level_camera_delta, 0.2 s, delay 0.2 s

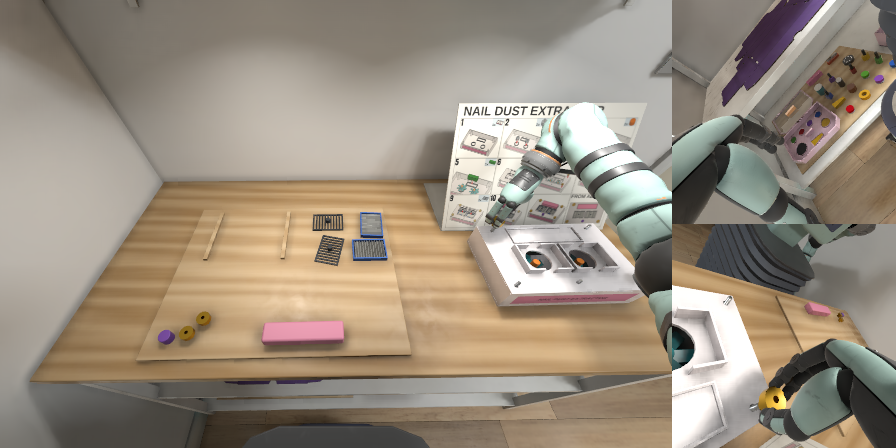R 357 410 372, 0 100 0, -85 0 -52, 17, tips 13 24 104, 20 53 105, 5 52 104. L -332 840 -105, 0 100 0, 0 0 -100, 81, tips 13 10 103, 18 -89 104, 3 -89 105. Base. Head 0 38. Camera 1310, 0 75 66, 100 0 0

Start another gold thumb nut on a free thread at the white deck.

R500507500500500500485t503517494i498489496m500493497 L500500500500500500500 B500500500
